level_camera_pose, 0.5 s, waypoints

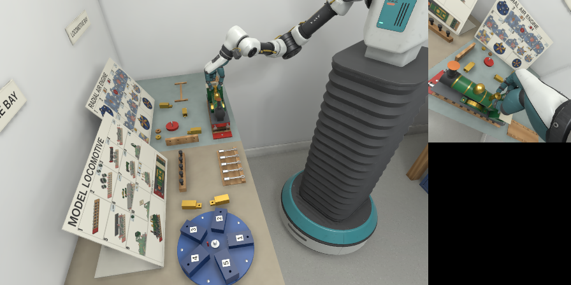R -38 549 972, 0 100 0, -99 0 -12, 8, tips 16 31 124, 16 62 126, 6 45 70, -10 41 63, -21 41 56. Base. Camera 1553, -5 67 74, 100 8 0
R491637493500600500401500488008t500500500i500500500m500500500r500500500l500500500 B500500500

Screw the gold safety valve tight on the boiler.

R491637493500600501401500488002t485505500i513495500m500500499l500500499 B501500500
